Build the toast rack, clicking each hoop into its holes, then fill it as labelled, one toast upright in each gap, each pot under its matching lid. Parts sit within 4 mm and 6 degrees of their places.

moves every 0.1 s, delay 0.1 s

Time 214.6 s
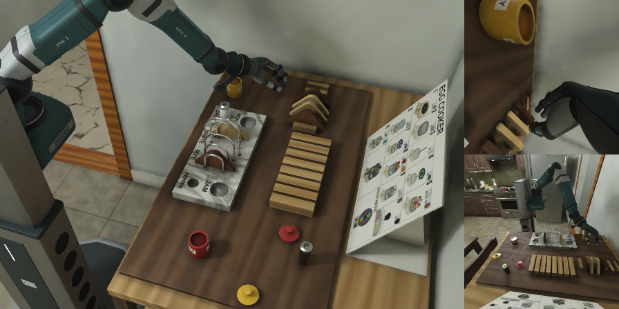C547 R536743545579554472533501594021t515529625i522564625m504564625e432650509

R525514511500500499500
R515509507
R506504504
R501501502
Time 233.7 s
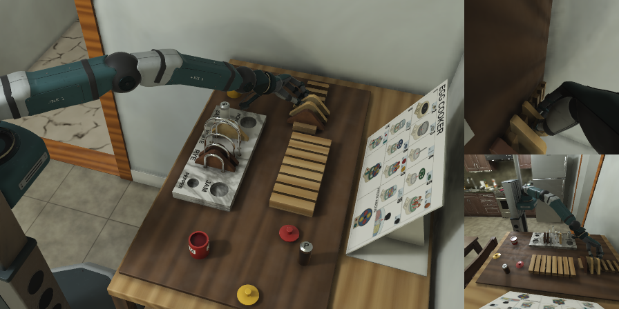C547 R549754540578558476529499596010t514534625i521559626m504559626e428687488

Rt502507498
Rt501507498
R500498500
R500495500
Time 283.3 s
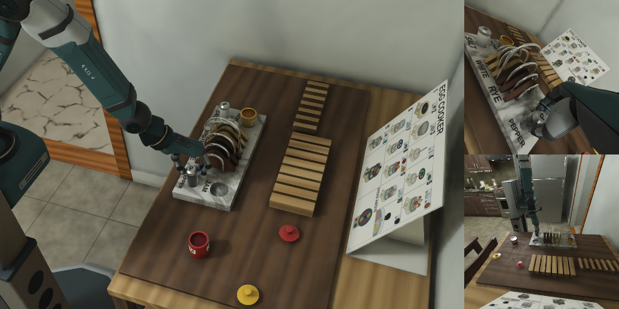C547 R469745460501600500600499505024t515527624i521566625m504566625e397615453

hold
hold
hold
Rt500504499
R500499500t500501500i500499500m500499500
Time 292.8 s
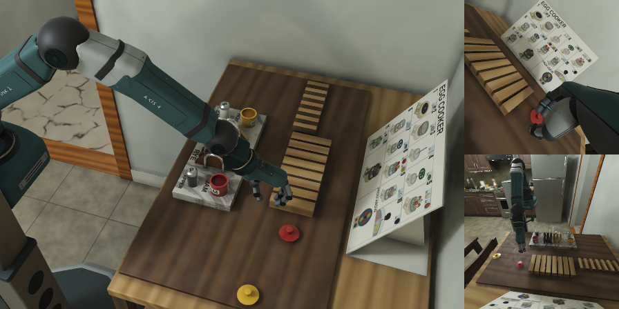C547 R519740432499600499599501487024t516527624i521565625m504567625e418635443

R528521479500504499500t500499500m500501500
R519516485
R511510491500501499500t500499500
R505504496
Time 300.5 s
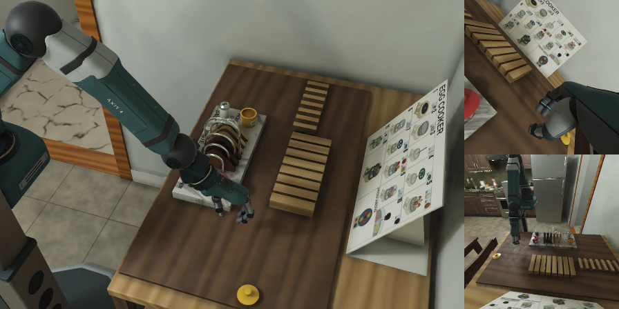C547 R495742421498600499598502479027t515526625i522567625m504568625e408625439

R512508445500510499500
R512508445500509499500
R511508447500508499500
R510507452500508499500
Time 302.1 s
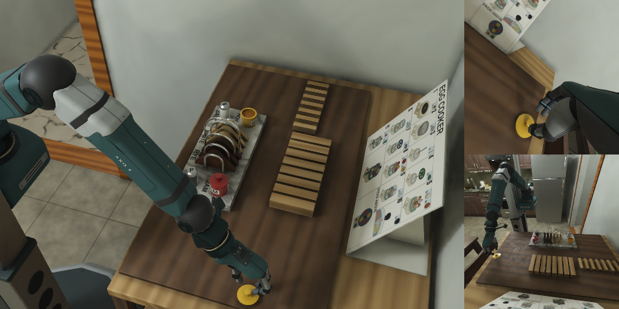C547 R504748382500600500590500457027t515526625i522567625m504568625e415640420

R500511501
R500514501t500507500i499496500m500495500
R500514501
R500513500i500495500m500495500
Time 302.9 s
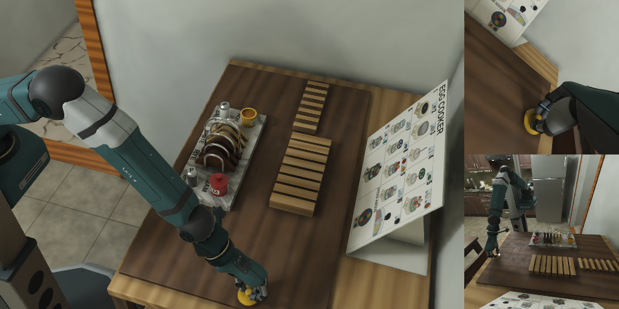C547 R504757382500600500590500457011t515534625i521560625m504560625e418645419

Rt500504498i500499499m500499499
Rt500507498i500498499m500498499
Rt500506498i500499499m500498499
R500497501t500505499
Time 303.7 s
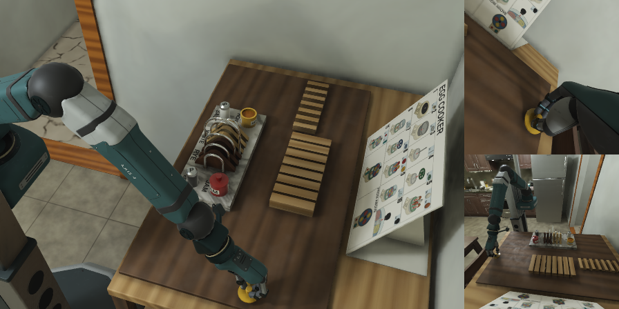C547 R504753384500600500591500458009t516536624i521559625m504560625e416641422

R501465535499493501500
R501462540499492500500
R501462543499492500500
R502462543499492501500t500505499i499497499
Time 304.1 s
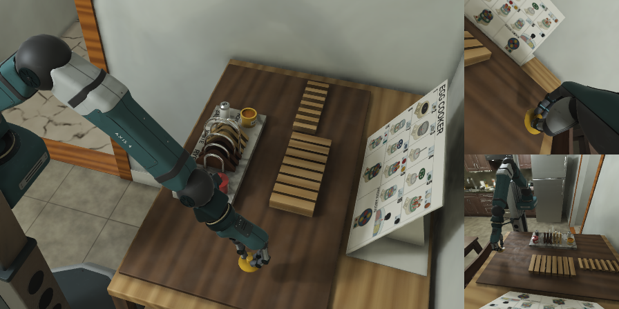C547 R505740397500600499594500466009t516536624i521559625m504560625e412632428

R502462544500491501500
R502464545500491501500
R501468547500492500500
R501476550500492500500
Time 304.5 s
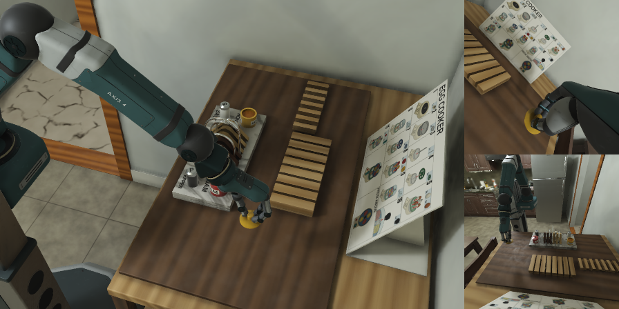C547 R505724415499600497598500479008t515536625i521559625m504560625e405623437

R502484553501491500500t500504499
R502492556501491500500
R502497558501491500500
R501500559501491500500
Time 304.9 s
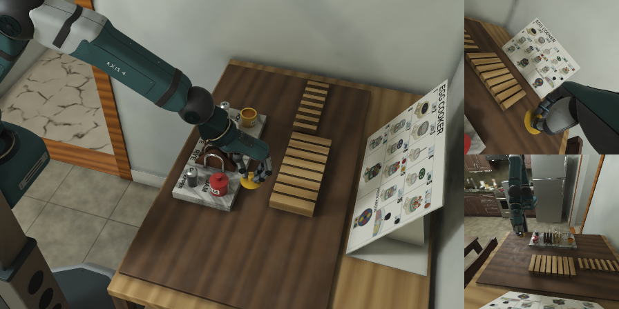C547 R506717439500600498600500493009t515536625i521559625m504560625e401619447

R501501559501491500500
R502501559501491500500t499505498i500497499
R502501559501491500500
R501504559501491500500
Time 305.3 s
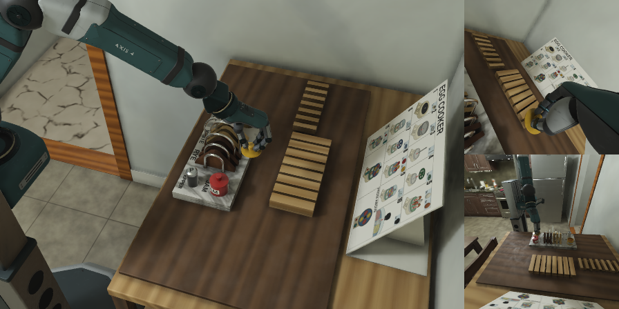C547 R506717461500600499600500505009t515536625i521559625m504560625e402619453

R501509558501491500500t500504499
R501516556501491500500t500505499
R501521554501492500500t500504499
R500524554501492500500i500498499
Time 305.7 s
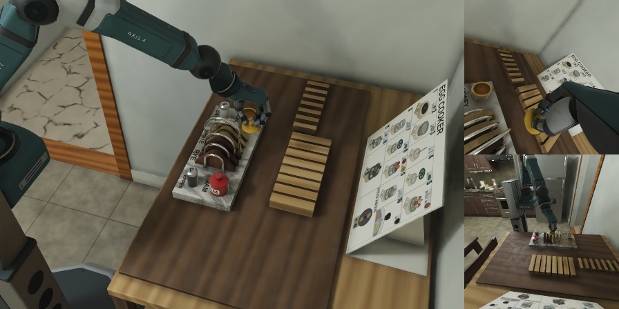C547 R507722487500600500598500520009t515536624i521559625m504560625e407624463

R500525553500491500500
R500525552500491500500t500505499i500497499
R500525549500492499500m501497499
R500522540500494499500
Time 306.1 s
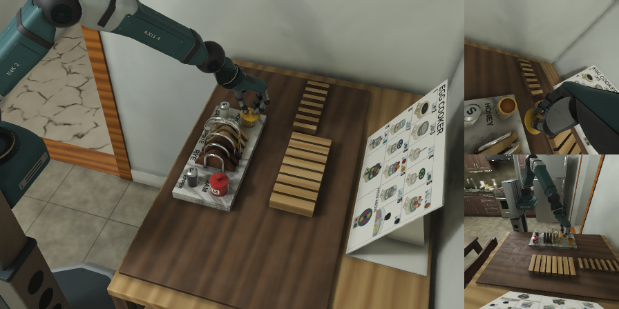C547 R507733509499600500595501532009t515536625i521559625m504560625e412632473

R500518530500495500500
R500512518
R499507508
R499502503
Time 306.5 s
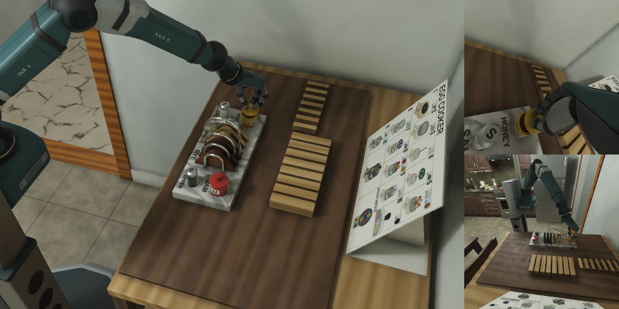C547 R508740519499600500593501538009t515536625i521559625m505560625e415637477

R499501501
R500500500500500499500
hold
R500500500500500500500
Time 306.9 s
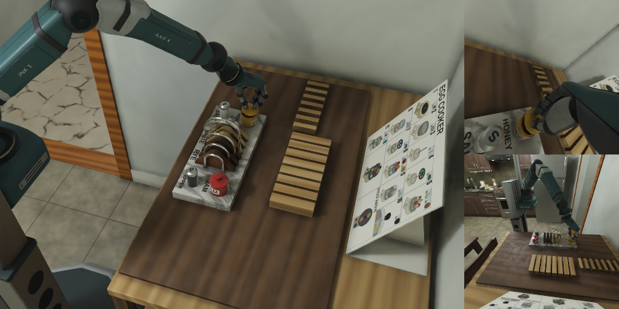C547 R508740520500600500593500538009t515536625i521559625m505560625e415637477

Rt501506498
R500500500
hold
hold
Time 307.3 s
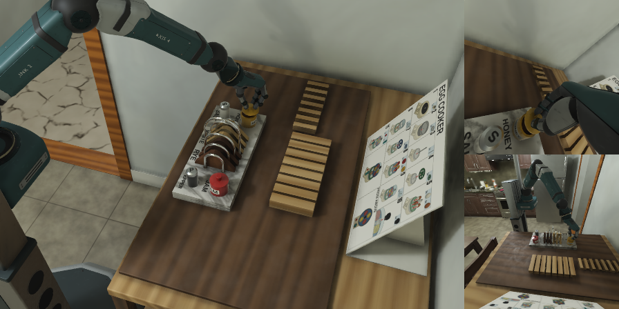C547 R508740520500600500593500538008t515536624i521559625m505560625e415637477

R499500500t500504499i500498500m500498499
R498500500
R497501499
R496502499t501504499
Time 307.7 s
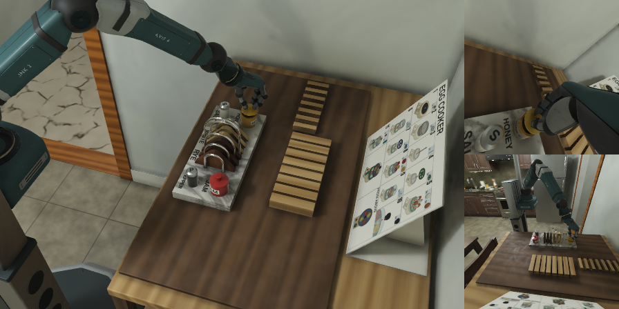C547 R507740520500600500593500538009t515536625i521559626m504560625e415637477

R497504499
R499506500
R500507500
R500505500
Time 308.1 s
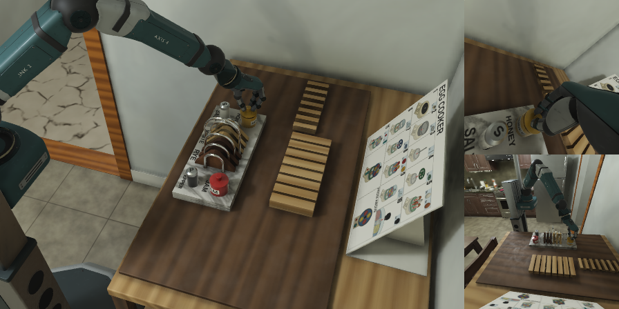C547 R506743519500600500593500538009t516536625i521559626m504560625e415638478

hold
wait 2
Rt500502500i500499500m500499500
Rt500501500i500499500m500499500
Rt500498500i500502500m500502500
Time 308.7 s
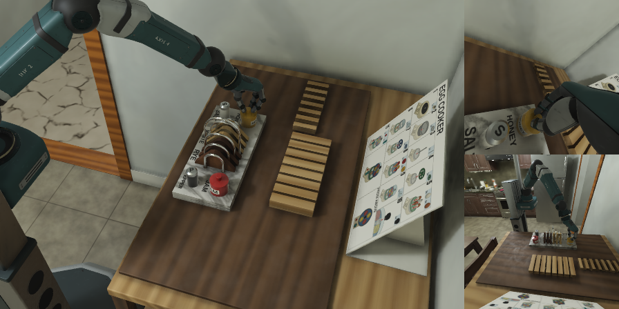C547 R506743519500600500593500538010t516535625i521559626m504560626e415638478

Rt500496500i500504500m500504500
Rt500490500i500509500m500509500
R500499500
R500498500t500495500i500505500m500504500
R500497500
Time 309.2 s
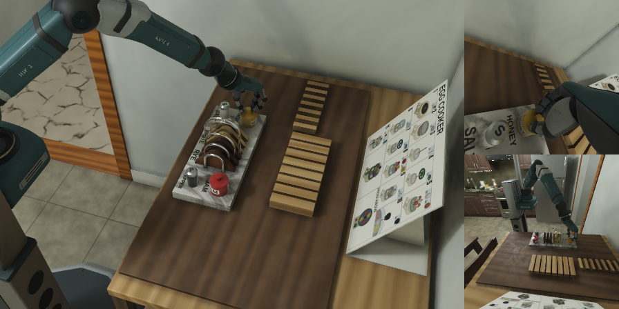C547 R506743519500600500593500538025t516527625i521566626m504567625e415638478

R500493501
R500489503499499500500
R502483508
R505477515500498500500
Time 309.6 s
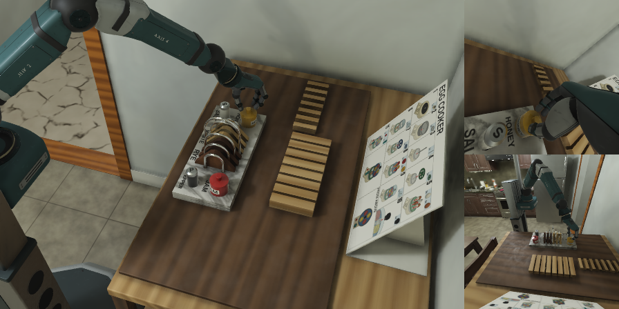C547 R506739520500600500592500539027t516526625i521568626m504568625e414636478

R508472524500497500500
R510471531500496500500
R510474532500496500500
R508478528500497500500
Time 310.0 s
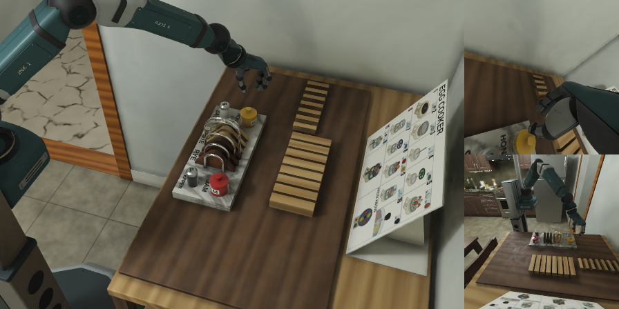C547 R509729529500600500591500542027t516526625i521568626m504568625e413637480

R506485520500498500500
R503490513
R501495506500499500500
R500499502
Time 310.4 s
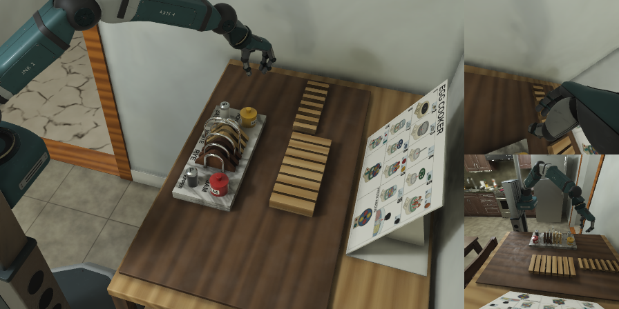C547 R512722538499600500589501546027t516526625i521568626m504568625e414640484

hold
hold
hold
hold
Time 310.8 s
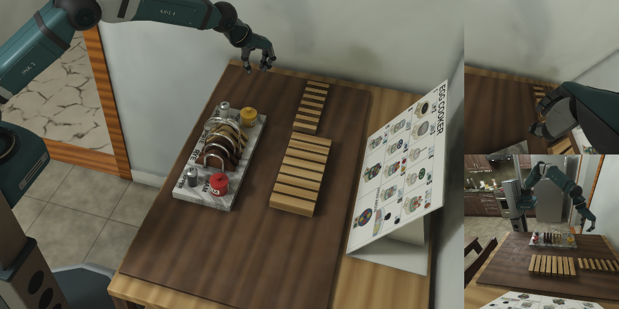C547 R512722538499600499589501546027t516526625i521568626m504568625e414640484

hold
hold
hold
hold
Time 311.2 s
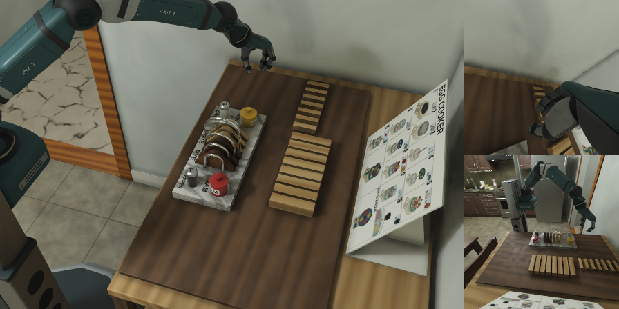C547 R512722538499600499589501546027t516526625i521568626m504568625e414640484

hold
hold
hold
hold
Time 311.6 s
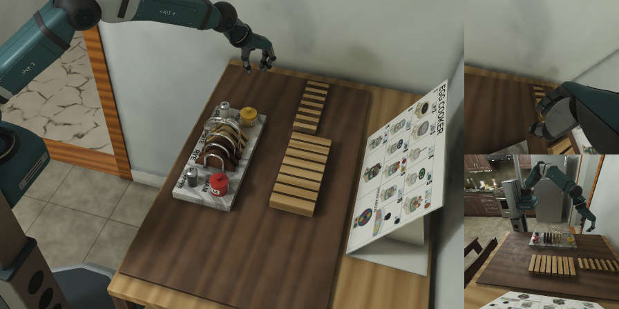C547 R512722538499600499589501546027t516526625i521568626m504568625e414640484

done
